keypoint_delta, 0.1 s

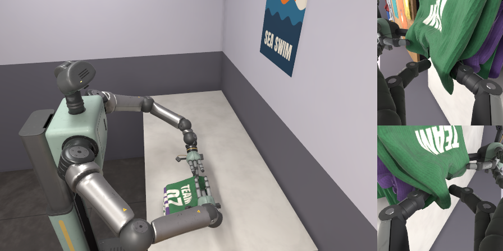R 52 989 892, -13 50 86, -8 -86 50, 26, tips 0 -24 145, 23 101 131, 0 20 146, -23 101 130. L 29 995 1036, 14 50 -86, -7 87 49, 28, tips 0 25 145, 23 -99 133, 0 -21 146, -23 -100 132. Base. Camera 1939, -1 54 84, 100 1 0

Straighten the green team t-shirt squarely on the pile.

R502500498500493505501508497t500505500i500501499m500497500r500501499 L502500503500492495499507504t500495500i500497497m500505500r500497498 B500500500
